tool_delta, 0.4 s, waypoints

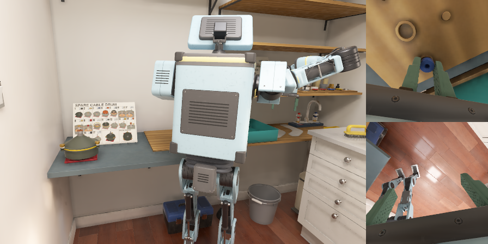R 598 242 1314, 0 100 0, 95 0 -31, 110. L 289 520 1614, 0 100 1, 44 -1 90, 23. Base. Camera 1359, 1 25 97, 100 -3 0

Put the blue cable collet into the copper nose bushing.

R500500500 L501499486500500500487 B500500500
